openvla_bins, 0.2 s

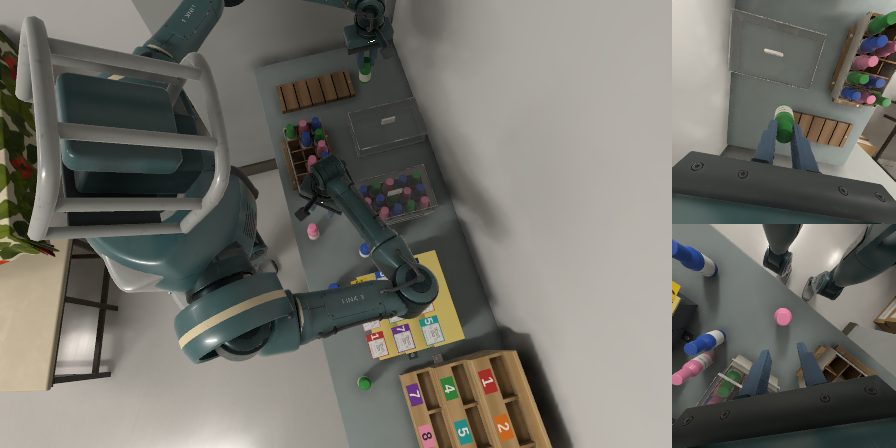R -35 -36 1105, -9 35 93, -91 -41 7, 37. L 77 -418 1113, 1 28 96, -96 26 -6, 20. Base. Camera 1973, 0 -28 -96

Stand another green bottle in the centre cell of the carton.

136 169 116 120 136 176 85 102 156 119 129 127 128 0 128 128 128
